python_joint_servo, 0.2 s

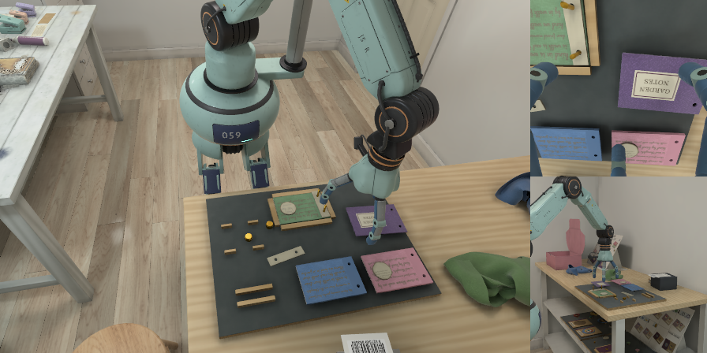R joints -24 34 92 -8 49 -31, 470 209 75, -2 -5 -100, 50 86 -6, 130, tips 0 -74 146, 63 36 147, -63 36 147. Torso joints 260. Base. Camera 848 -93 615, -68 16 -72, 19 98 4
arm.servo_j([-0.422, 0.590, 1.609, -0.132, 0.854, -0.539])
arm.gripper.move(0.130)
arm.move_thumb(0.000, -0.074, 0.146)
arm.move_index(0.063, 0.036, 0.147)
arm.move_middle(-0.063, 0.036, 0.147)
torso.move(0.260)
base.move(0.000, 0.000, 0.000)

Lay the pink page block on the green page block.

arm.servo_j([-0.417, 0.637, 1.515, -0.110, 0.886, -0.318])
